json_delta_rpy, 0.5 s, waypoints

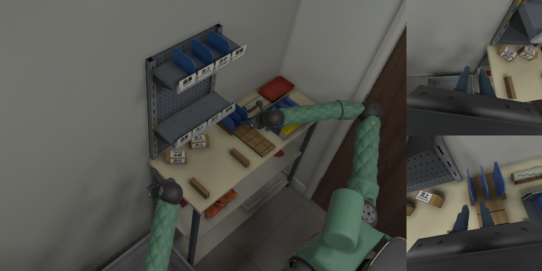R 781 -278 149, 70 0 -71, 0 -100 -1, 26. L 731 367 248, 68 -18 -71, -26 -97 0, 22. Base. Camera 10 919 1656, 43 -48 -76, -68 -73 8

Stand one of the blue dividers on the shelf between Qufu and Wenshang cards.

{"right": {"position": {"x": 54.9, "y": 11.7, "z": -28.8}, "rotation": {"roll": -0.2, "pitch": -0.3, "yaw": 0.1}}, "left": {"position": {"x": 0.4, "y": 1.3, "z": -0.8}, "rotation": {"roll": -0.1, "pitch": 0.1, "yaw": 0.0}}, "base": {"forward": 0.0, "left": 0.0, "turn_left": -0.1}}
